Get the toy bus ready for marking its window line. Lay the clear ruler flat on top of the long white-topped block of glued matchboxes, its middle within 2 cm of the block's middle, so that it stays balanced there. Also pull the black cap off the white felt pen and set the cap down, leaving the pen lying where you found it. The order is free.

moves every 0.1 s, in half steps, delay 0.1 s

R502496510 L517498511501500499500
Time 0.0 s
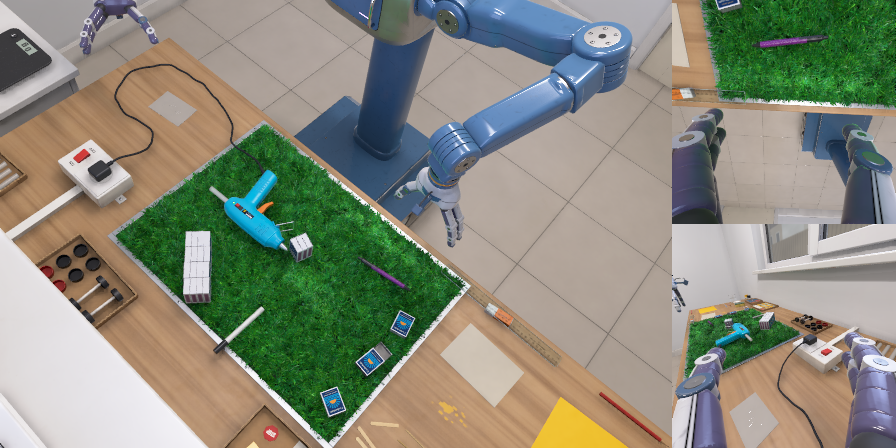C559 R404739501522515404403503478126t500425646i512574647m488574647e435673603 L572750403504600501427502568126t500575645i512426647m488426647e640671447

R496498516
hold
hold
hold
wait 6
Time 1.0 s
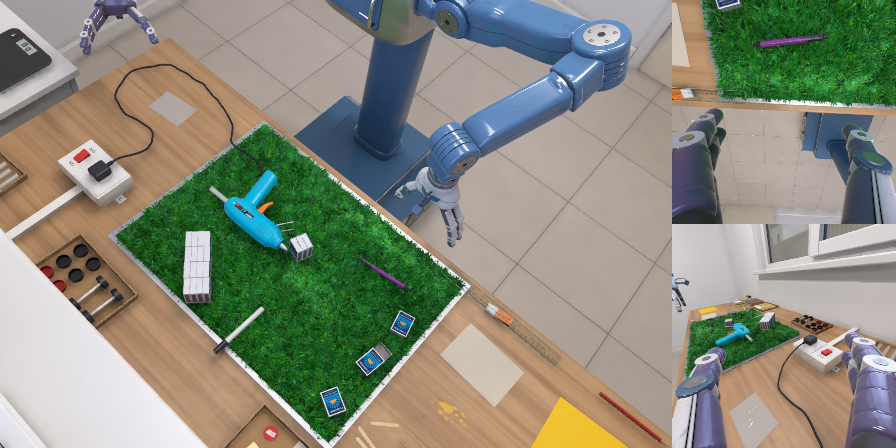C559 R403739502522516404402503478126t500425646i512574647m488574647e435673602 L573750403505600503427502568126t500575645i512426647m488426647e640670446

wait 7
R503496506503502497500t500501500i500499500m500499500 L513498507499500501500t500499500i500501500m500501500
R508500488509510484500t500512500i500488500m500488500 L498502493492502503500t500488500i500512500m500512500
R514504470516518471500 L483506477485506505500
R518508454520524461500t500511499i500489499m500489499 L470508462478508507500t500489500i500511500m500511500
R519510447521526457500t500507499i500490499m500490499 L463510455473510508500t500493499i500511499m500511499
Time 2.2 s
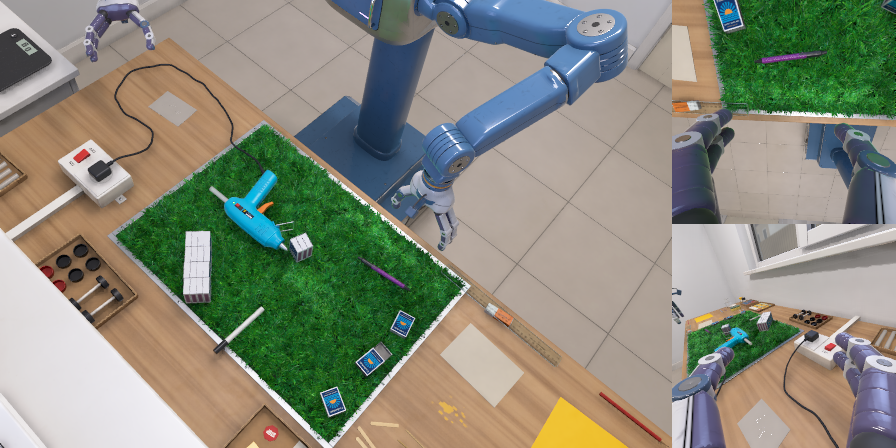C559 R405741495515521404403522489107t500437646i512561647m488561647e435669598 L568752397502600493429506570108t500563646i512438647m488438647e632661446

R522512444522526455500t500506500i500489500m500489500 L458510451471510508500t500494500i500511500m500511500
R522512444522526455500t500506500i500488500m500488500 L458512451471510508500t500494500i500511500m500511500
R520512445522526455500t500506500i500488499m500488499 L458512451471510508500t500494500i500512499m500512499
R520510445522526455500t500507500i500488495m500488495 L458512451471512508500t500493500i500512495m500512495
R519510444522526455500t500508500i500488489m500488489 L457512449471512508500t500492500i500512491m500512491
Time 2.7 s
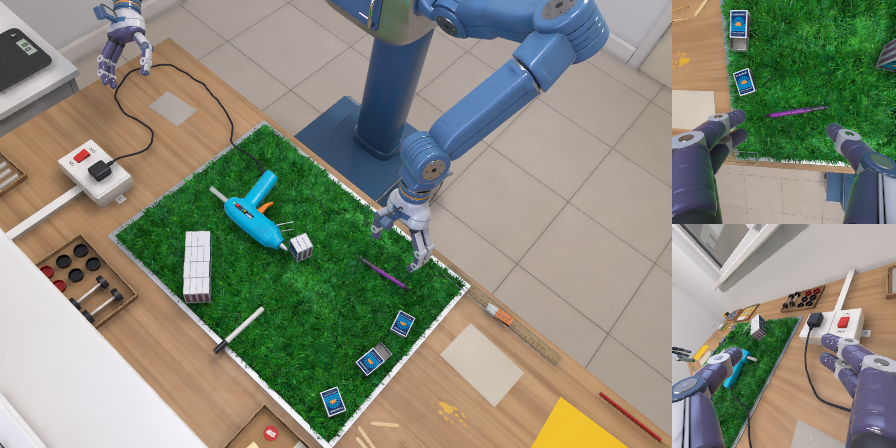C559 R410745478506536407421559518081t500446646i512544645m488544645e438659577 L554755382494595468435521573081t500554646i512456645m488456645e614651443

R519510444521526457500t500509500i500487486m500487486 L457512449471510508500t500491499i500513485m500513485
R519510444521526457500t500509497i500489489m500489489 L455512451471510508500t500491496i500511488m500511488
R519510444522526455500t500509493i500489494m500489494 L455514451471510508500t500491493i500511493m500511493
R519510441522526455500t500509489i500491498m500491498 L454514450469510510500t500491490i500510498m500510498
R519510441524526457500t500512486i500494499m500494499 L458514454472510510500t500487487i500506499m500506499
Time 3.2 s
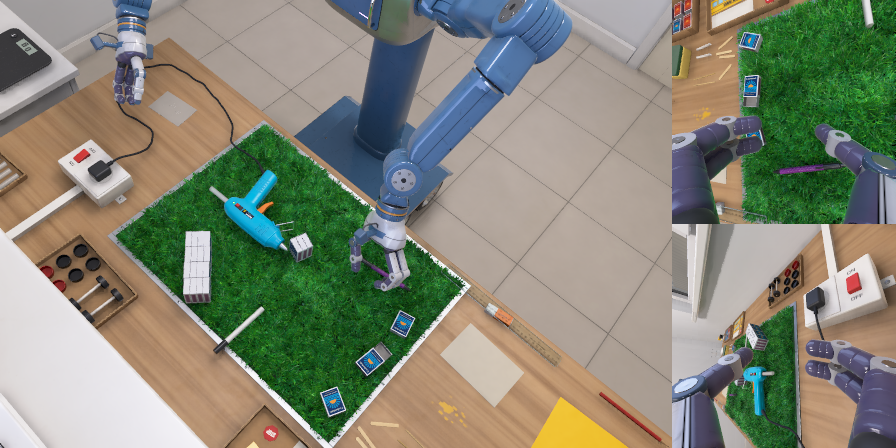C559 R414748464503551414453577544051t500459641i512528631m488528631e446653558 L542758369486584448439534572052t500541641i512472631m488472631e599651440

R522510441522526455500t500511490 L472508471482508505500t500489491i500505500m500505500
R522510441522526455500t500509495i500498500 L491502492492504503500t500491494i500504500m500504500
R520510448519526458500t500506499i500499500m500499500 Lt500494498
R519508455517522464500t500505500 Lt500495500
R513504474510514477500t500504500 Lt500495500i500500499m500500499
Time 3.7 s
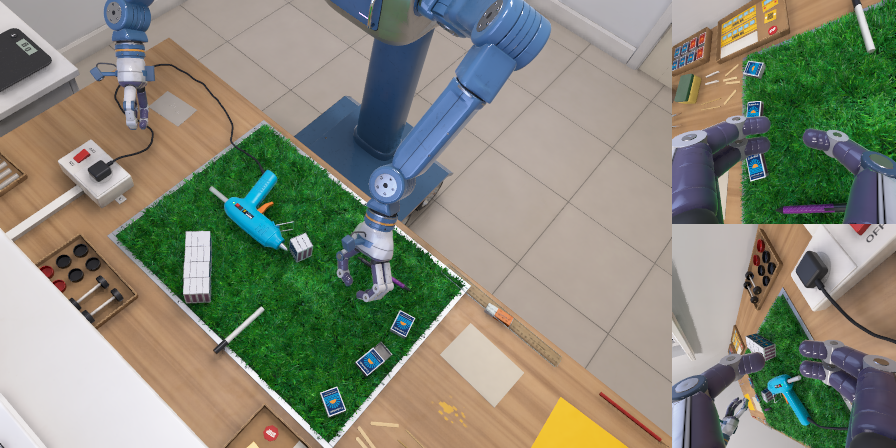C559 R419752448508566425499575566032t500474630i512523631m488523631e457655536 L536759363480578440441539571029t500526629i512480631m488480631e591653438

Lt500494499i500502499m500502499
L507500504t500496500i500501500m500501500
R503498506 Lt500499499i500502500m500502500
Lt500501500i500500501m500500501
R503498503500500500500 Lt500500501
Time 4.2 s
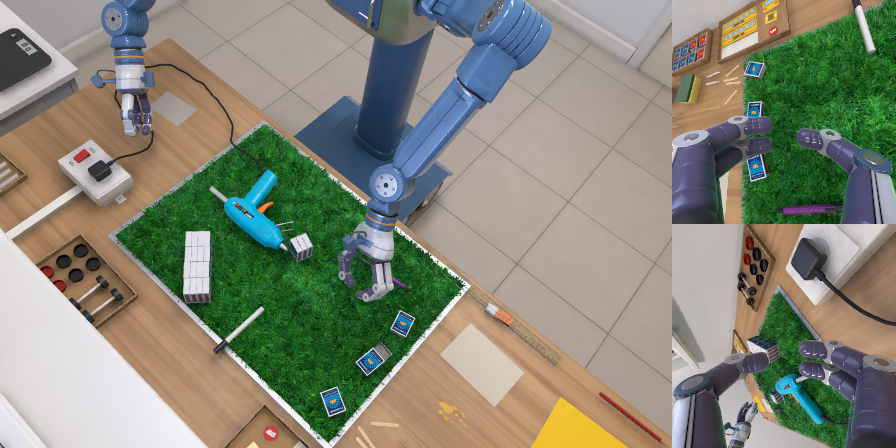C559 R419752446509567426503574567029t500476630i512523631m488523631e457656535 L536759363480578440441539571023t500521629i512481630m488481630e591653438

Li500499500m500499500
L509500505t500499500
hold
hold
hold
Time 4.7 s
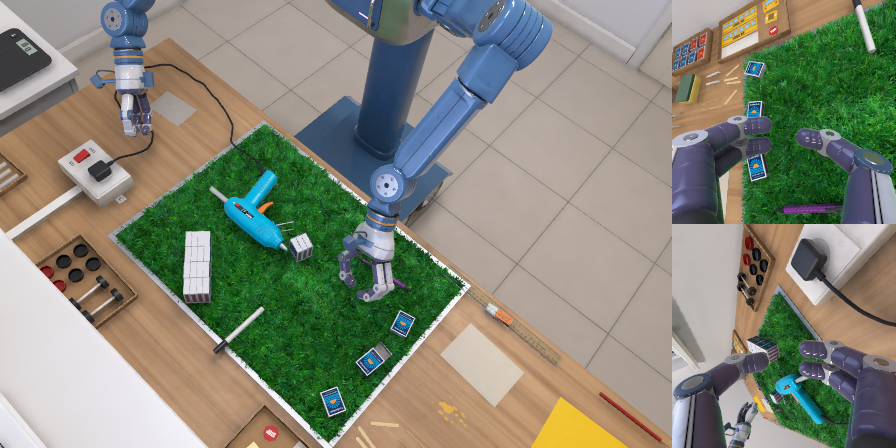C559 R419752446509567426503574568029t500476630i512523631m488523631e457656535 L537759363480578440441539571024t500521629i512480630m488480630e592653438

hold
L501498499
L488496486496502504500
L465494470493506510500
L443494459494508516500
R504500504 L422494455495514517500
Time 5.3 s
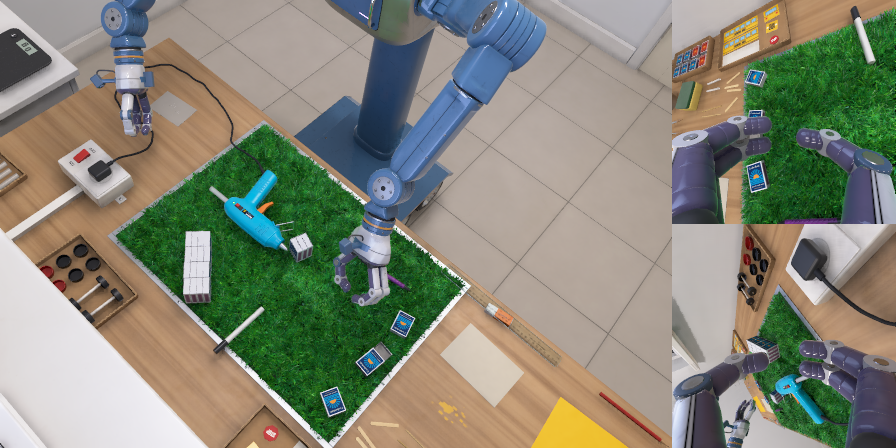C559 R419752446509567426503574568029t500476630i512523631m488523631e457656535 L532758359476576439441539571024t500521629i512480630m488480630e588654438

L405502464499520518500
L393510478505522515500
L388516492509524511500
L393524510514524505500
L406538528518520498500
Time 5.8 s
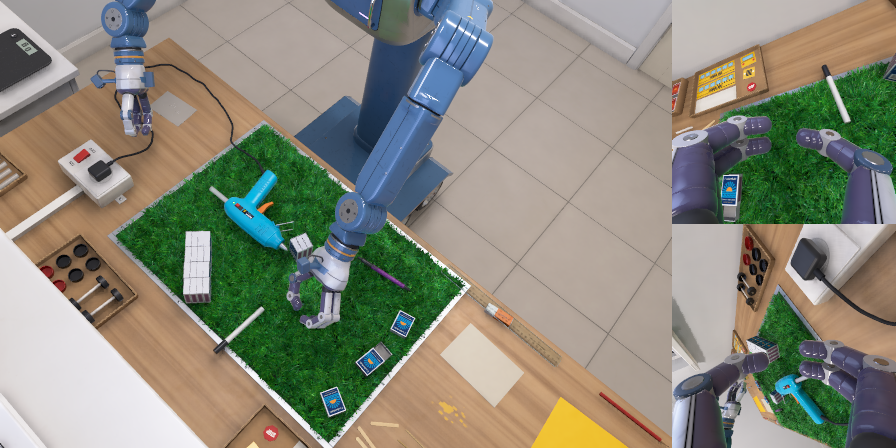C559 R419752446509567426503574568029t500476630i512523631m488523631e457656535 L506759349457572446449530580024t500521629i512480630m488480630e568663436

L422540534518514492500
L441540538516508488500
L460534534512504487500
L476526529509502490500
L490514520505500494500
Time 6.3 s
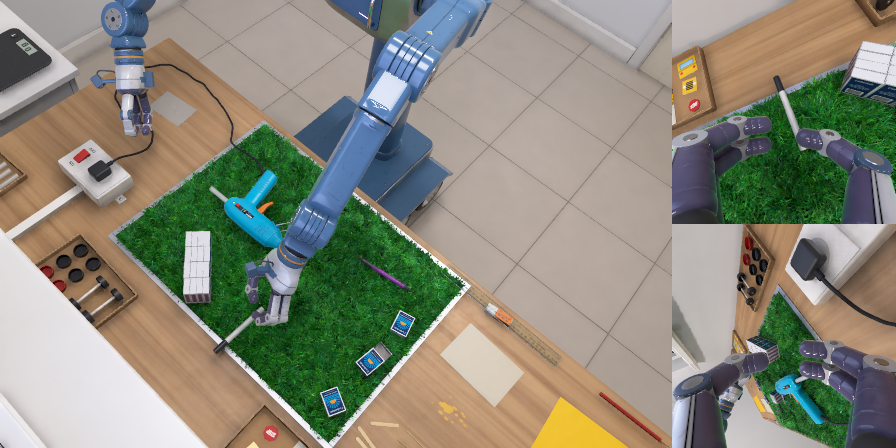C559 R419753446509567426503574568029t500476630i512523631m488523631e457656535 L486769356459583463460520589024t500521629i512480630m488480630e552677439

hold
L506498508
L509498508500500500500
hold
L507504507
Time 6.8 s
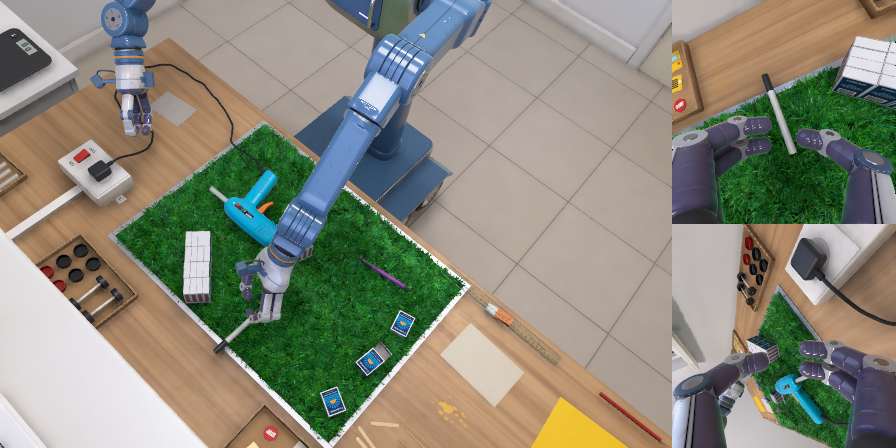C559 R419752446509567426503574568029t500476630i512523631m488523631e457656535 L484771358461585464461520590024t500521629i512480630m488480630e550679439

L510522507
L513542509
L513552509501502499500
L512548508
L512540511
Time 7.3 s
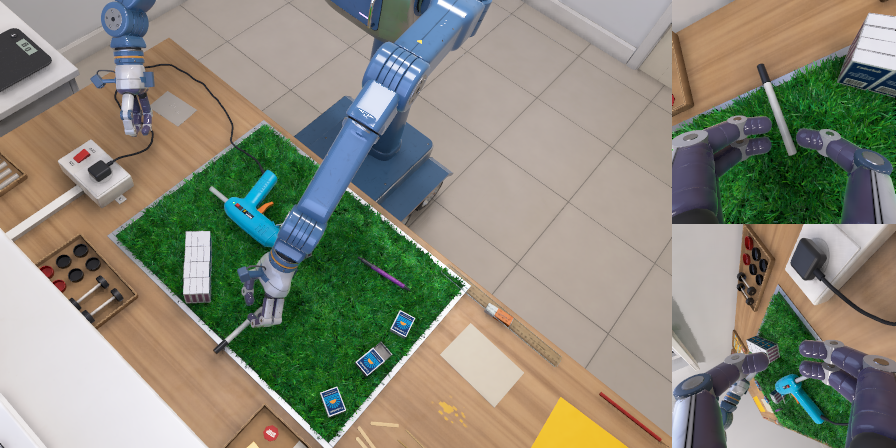C559 R419752446509567426503574568029t500476630i512523631m488523631e457656535 L485778358461585465461520590024t500521629i512480630m488480630e549684438

L510530512
L509516514
L511510515
Lt500501501
Lt500502502
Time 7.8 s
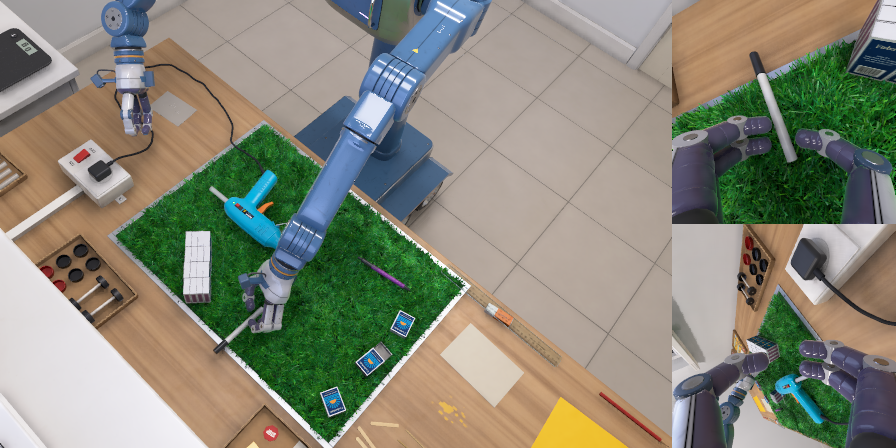C559 R419752446509567426503574568029t500476630i512523631m488523631e457656535 L485784358461585465461520590023t500520628i512480630m488480630e549689438

Lt500497501i500505500m500505500
hold
Lt500496501
Lt500497501i500505500m500505500
Li500505500m500505500
Lt500497500i500505500
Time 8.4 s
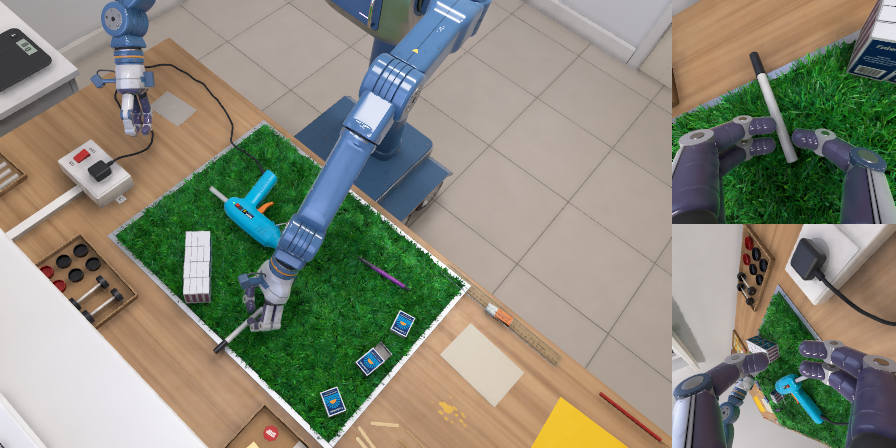C559 R419752446509567426503574568029t500476630i512523631m488523631e457656535 L485784358461585464461520590014t500516629i512485630m488485630e549689438

Lt500497500i500505500m500505500
Lt500496500i500505500
Lt500496500i500505500m500504500
Lt500501500i500505500m500504501
L512512516t500501500i500501500m500500501
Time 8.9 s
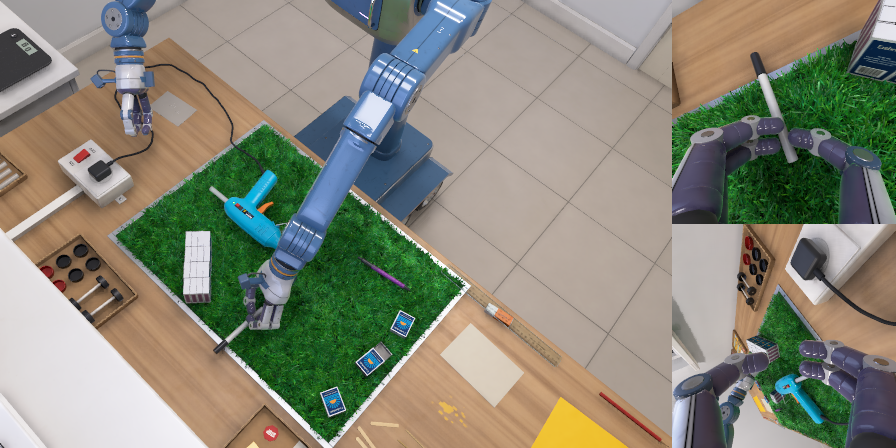C559 R419752446509567426503574568029t500476630i512523631m488523631e457656535 L485783357461585464461520590004t500512630i512492630m488489630e549689438

Lt500499499m500501500
Lt500495498i500501499m500502499
hold
hold
hold
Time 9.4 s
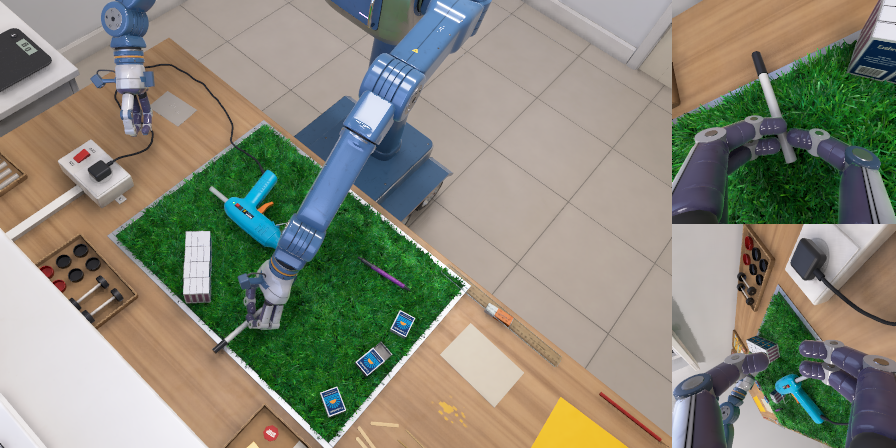C559 R419752446509567426503574568029t500476630i512523631m488523631e457656535 L485783357461585464461520590002t500511629i512495630m488489630e549689438

hold
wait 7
L512510516
L512508516
L512504516
L511502515
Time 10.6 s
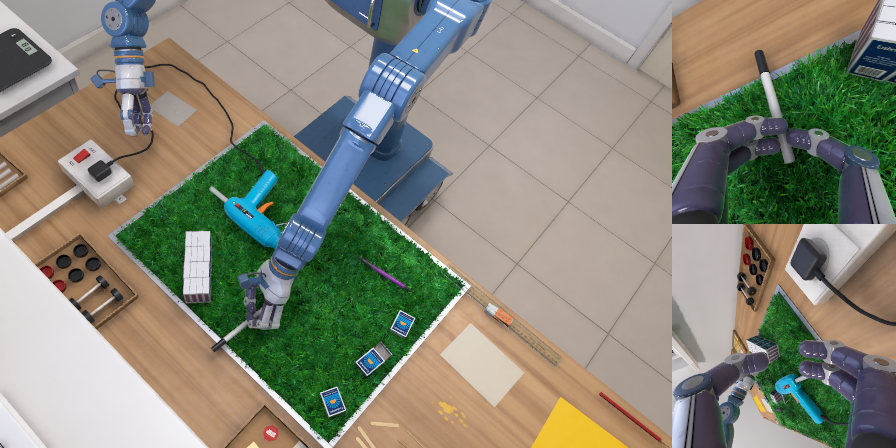C559 R419752446509567426503574568029t500476630i512523631m488523631e457656535 L485783357461585464461520590001t500511629i512495630m488489630e549689438

L512500514m500505499
hold
Lt500499499m500504498
hold
hold
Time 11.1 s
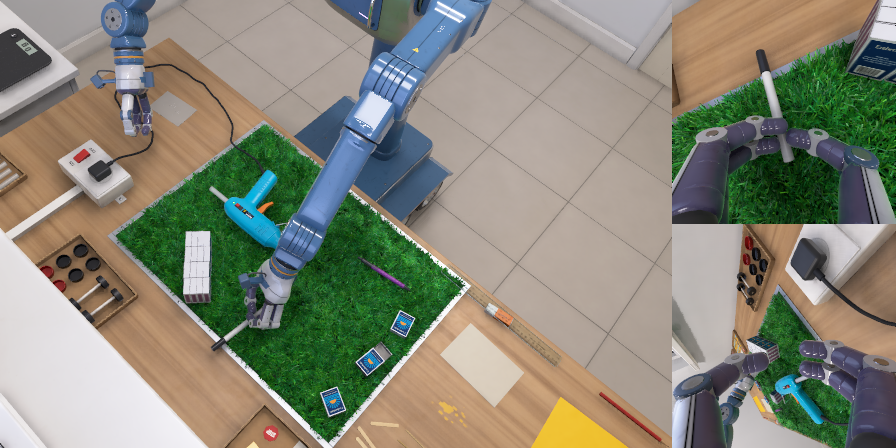C559 R419753446509567426503574568029t500476630i512523631m488523631e457656535 L485783358461585465461520590001t500510629i512495630m488489631e549688438

Lt500497498i500501499m500505497
Lt500494496i500503498m500507496
L509500514t500491495i500505497m500509495
L509498514t500490494i500506497m500510494
L509494511t500489493i500505497m500512493
L509488511t500489492i500505497m500513492
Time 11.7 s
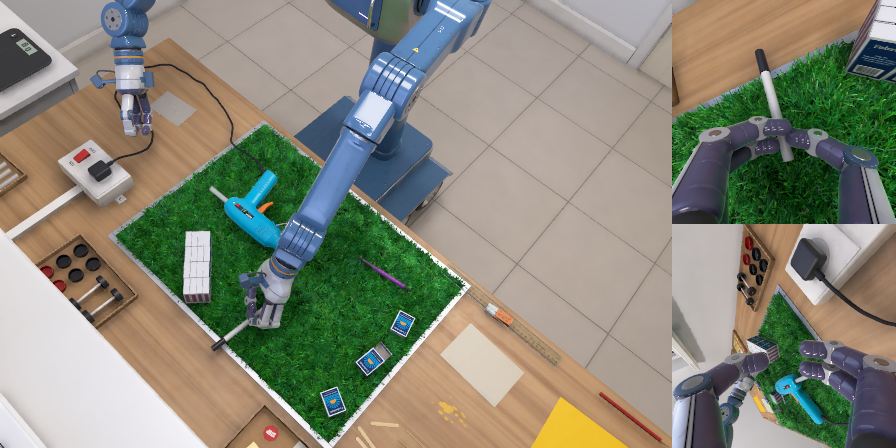C559 R419753446509567426503574568029t500476630i512523631m488523631e457656535 L485783358462585465461520590000t500510629i512499627m488489631e549688438

L509480511t500490493i500503498
L510478512t500493496i500501500m500511495
L509474511t500495497i500499501m500509495
L509474511
L510484512
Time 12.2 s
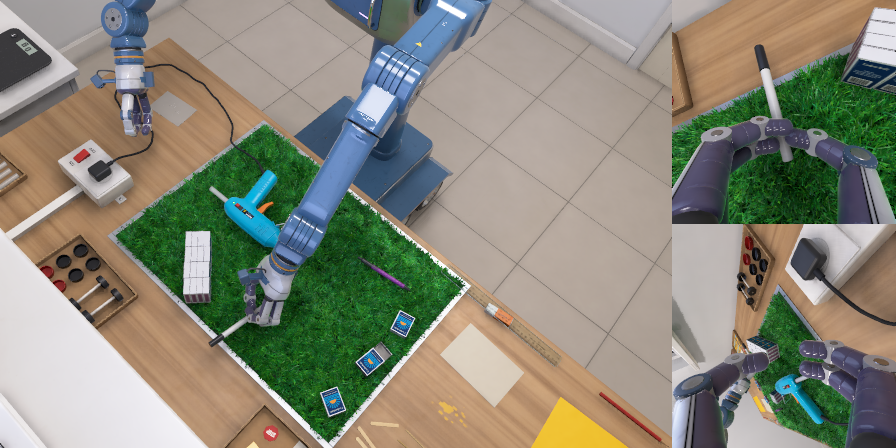C559 R419752446509567426503574568029t500476630i512523631m488523631e457656535 L485777357461585464461520590000t500510630i512500628m488489631e550684438

hold
hold
hold
hold
L506500511
hold
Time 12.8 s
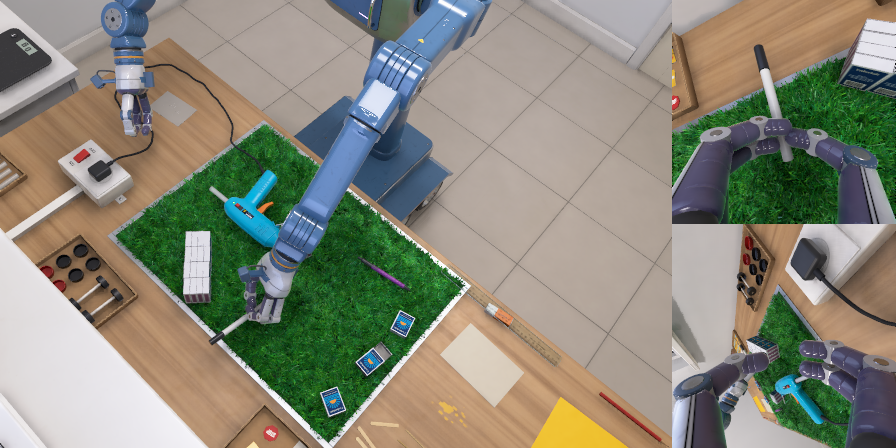C559 R419753446509567426503574568029t500476630i512523631m488523631e457656535 L485775358461585465462520590000t500510630i512499628m488489631e550682439

hold
hold
L493480534503506503500
L477462563509512502500
L464450584511518502500i500501500m500510495
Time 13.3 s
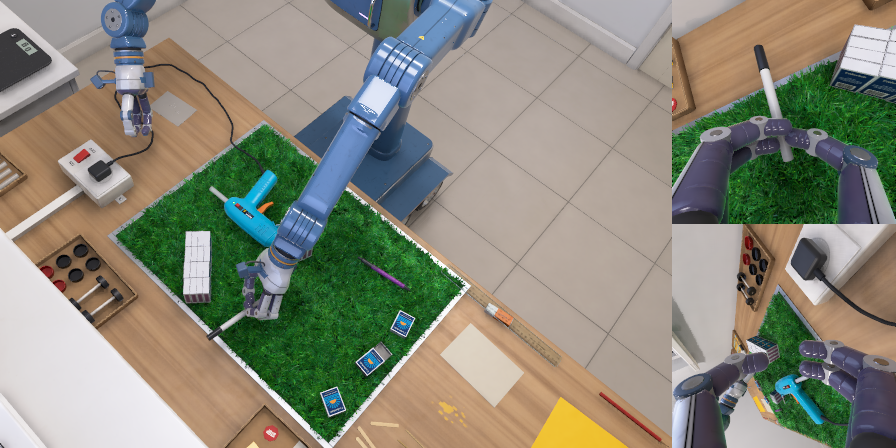C559 R419753446509567427503574568029t500476630i512523631m488523631e457656535 L483773361460585467464518591000t500510630i512499628m488489631e550680439

L460454594513520501500t500493496i500502499m500511494
L456462595514522502500t500492495i500503498m500512493
L450470598516524504500t500490494i500504498m500513492
L450480598516524504500t500489493i500504497m500513492
L451484601516524504500t500488492i500505497m500514491
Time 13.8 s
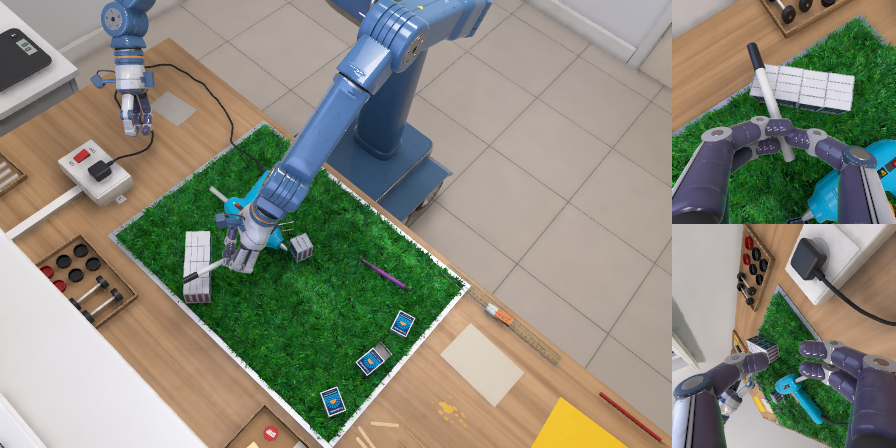C559 R419753446509567426503574568029t500476630i512523631m488523631e457656535 L471764384454588485481507598000t500509630i512500628m488490631e546667447

L452486603516524504500
L451486604516524504500
L449486603516524504500
L448486604517524502500
L449488605517524502500
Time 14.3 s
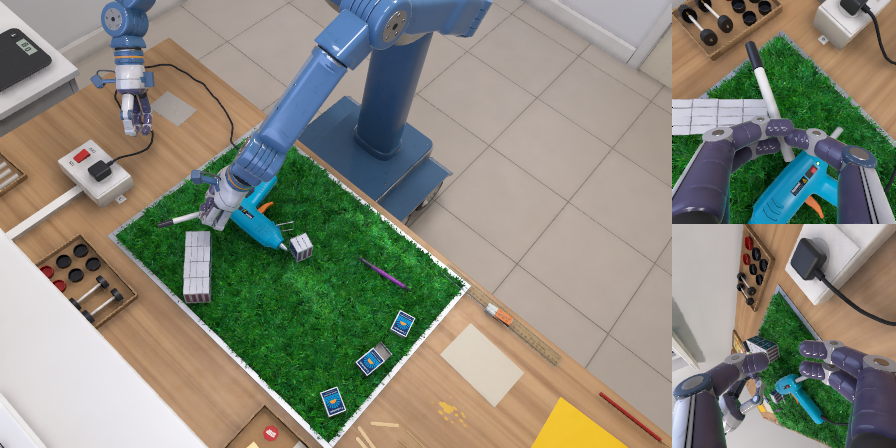C559 R419752446509567426503574568029t500476630i512523631m488523631e457656535 L457760412452588507503493600000t500509629i512500628m488490631e536663458

L449488605516524504500
L451486604516524504500
L453486598516524504500
L462488582513520504500
L474492563510514504500
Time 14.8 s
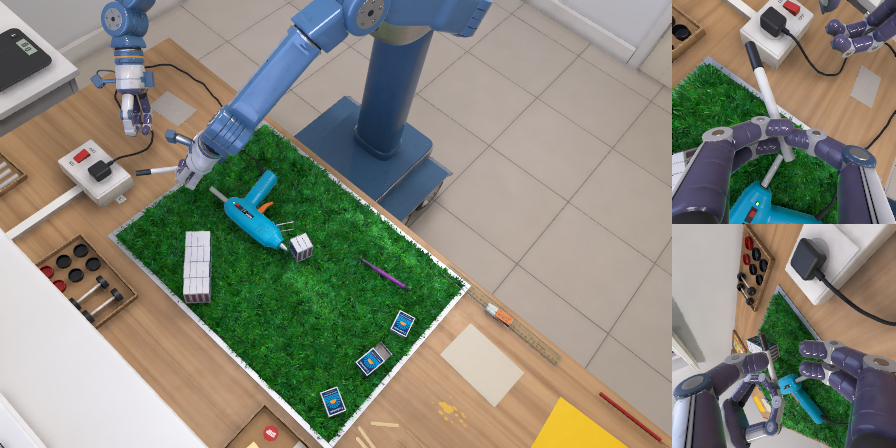C559 R419752446509567426503574568029t500476630i512523631m488523631e457656535 L445758434454585526520482596000t500509629i512500628m488490631e530665466

L488494540t500491494i500503497
L498496520504504501500t500492495i500503498m500513492
Lt500496498i500499500m500510494
Lm500509494
hold
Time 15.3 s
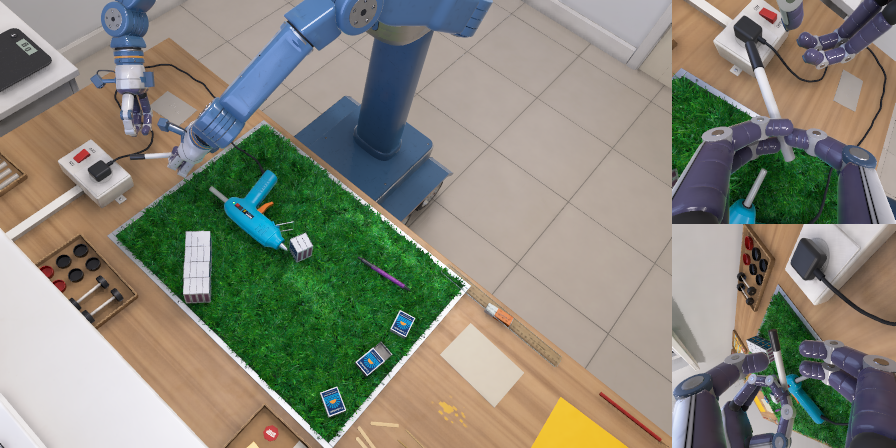C559 R419752446509567426503574568029t500476630i512523631m488523631e457656535 L442757440455584531525479594000t500509630i512500628m488490631e527667468

Lt500495497i500501499m500510493
L505496507t500493496i500502499m500511493
L503496506
Lm500512492
hold
Li500502499
hold
R505500494499498501500
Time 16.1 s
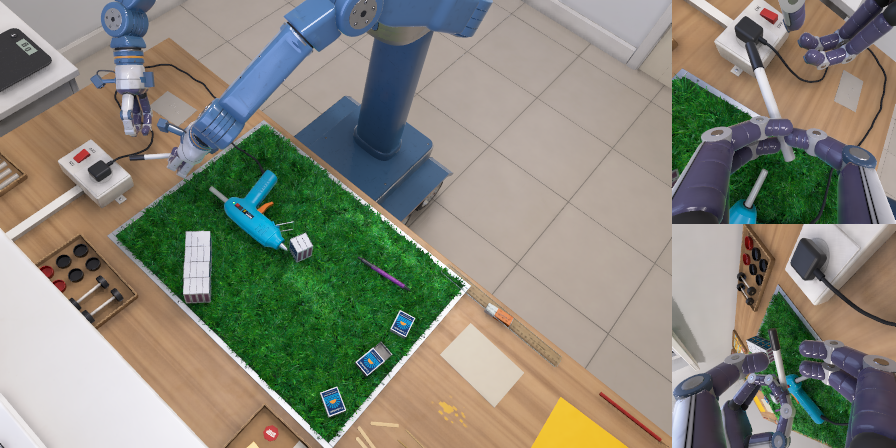C559 R419753446509567426503574568029t500476630i512523631m488523631e457656535 L442757440455584531525479594000t500509630i512500628m488490631e527667468

R508506477499490507500
R508514464498486509500
R508520459498488509500
R510522463499492507500
R509518473
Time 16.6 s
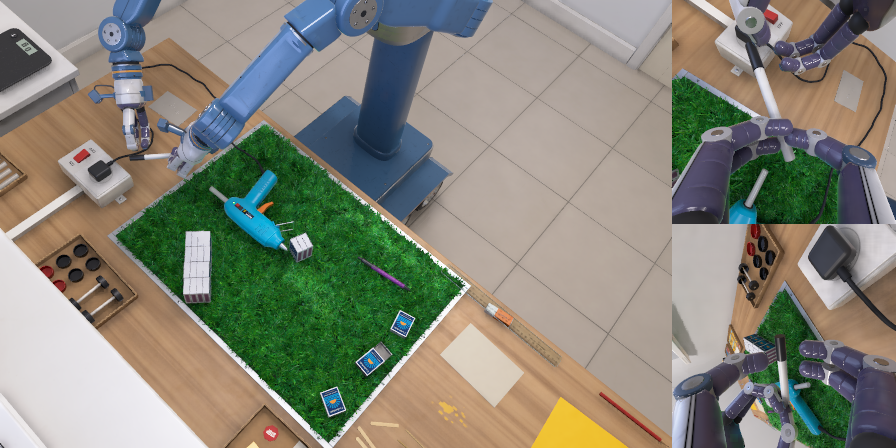C559 R420757437512567427493574567029t500476630i512523631m488523631e458663529 L441757440455584531525479594000t500509630i512500628m488490631e527667468

R508512486
R506504497497500500500 L506496508
hold
hold
hold
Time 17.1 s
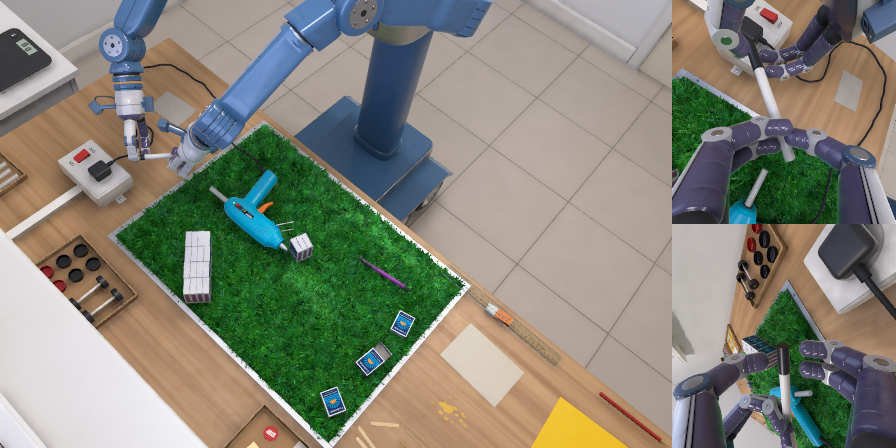C559 R420759435512567427492574566029t500476630i512523631m488523631e458666527 L442757440455584531525479594000t500509630i512500628m488490631e527667468

hold
R506496505
hold
R506496505
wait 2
Rt500504500i500495500m500495500
hold
Ri500495500m500495500
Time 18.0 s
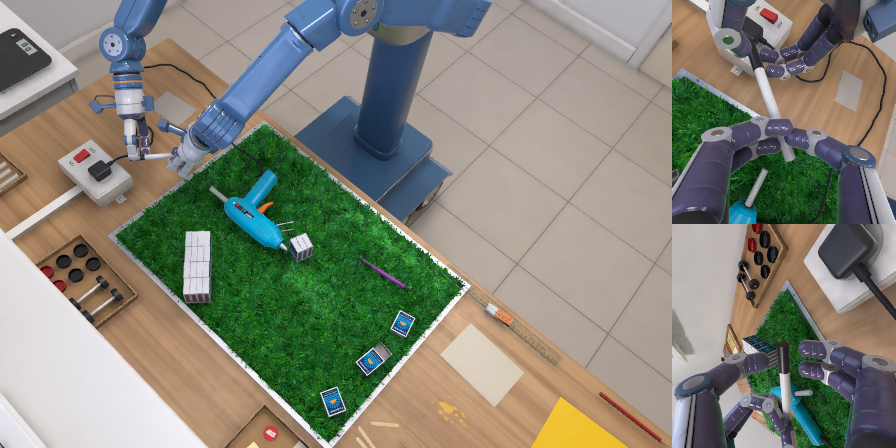C559 R420758435512567427492574566026t500478630i512521631m488521631e458666527 L442757440455584531525479594000t500509630i512500628m488490631e527667468

Rt500503500i500495500m500495500
Rt500503500i500495500m500495500
Rt500503500i500495500m500495500
Rt500504500i500495500m500495500
Rt500504500i500495500m500495500
Rt500504500i500495500m500495500
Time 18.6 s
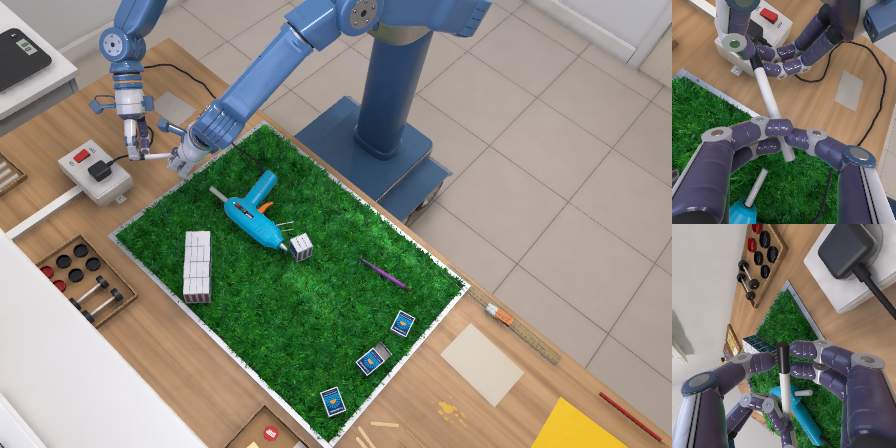C559 R420758435512567427492574566013t500483630i512513631m488513631e458666527 L442757440455584531525479594000t500509630i512500628m488490631e527667468

Rt500504500i500495500m500498500
Rt500500499i500499499
Rt500503497i500498498m500497498
Rt500506495i500496496m500495496
Rt500508495i500494497m500493496
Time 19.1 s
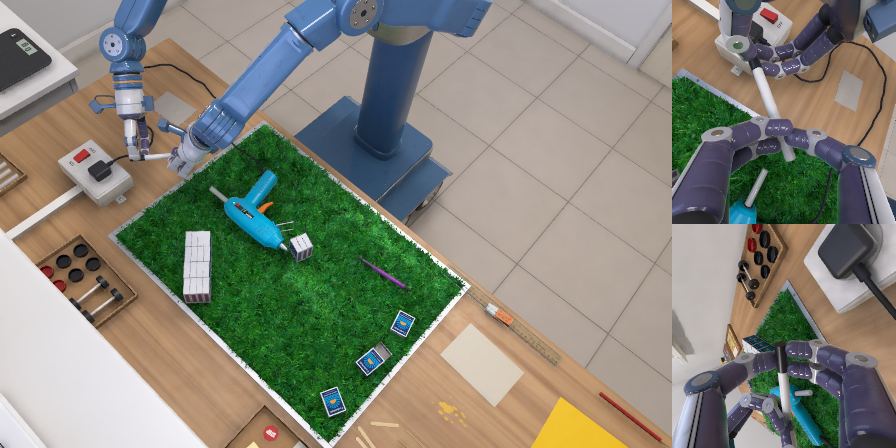C559 R420758435512567427492574566008t500485630i512510631m488510631e458666527 L442757440455584531525479594000t500509630i512500628m488490631e527667468

Rm500494497
Rm500493497
Ri500494497 Lt500494497m500513491
hold
Rt500507496
hold
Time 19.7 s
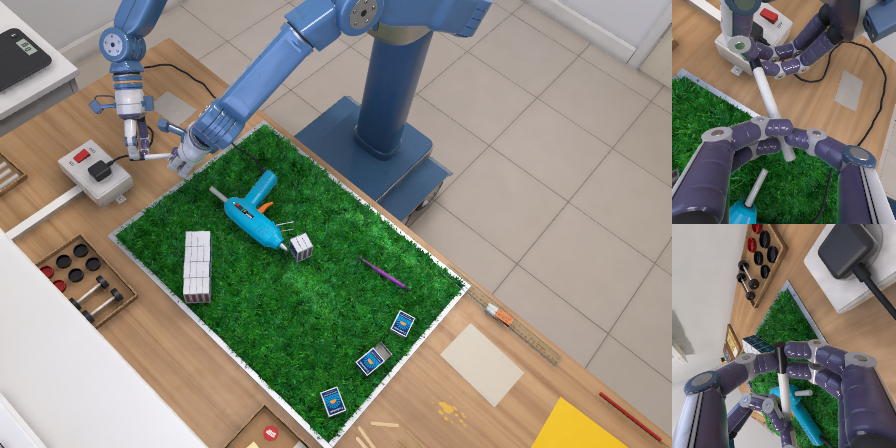C559 R420758435512567427492574566005t500486629i512508630m488509630e458666527 L442757440455584531525479594000t500509630i512500628m488490631e527667468

hold
R502498504
R499498504
R496496504
R492496503 Lt500492496i500503498m500514490
R486496501 L509496508t500491495i500504497m500515489
R482498502 L509496508m500514490
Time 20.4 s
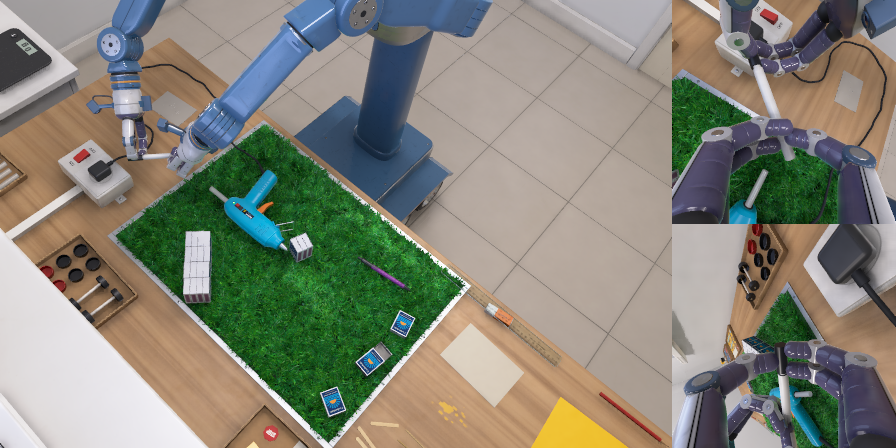C559 R419758435512567427492574566005t500486629i512508630m488509630e458667527 L442757440455584531525479594000t500509630i512500628m488490631e527667468

R475500501 L509496508t500494497i500502499m500513491
R469500504501500501500 L510498507
R482502519510496507500 L518498495499496501500
R502506537522492515500 L529500478496492502500
R532510554533490520500 L542502449492486500500
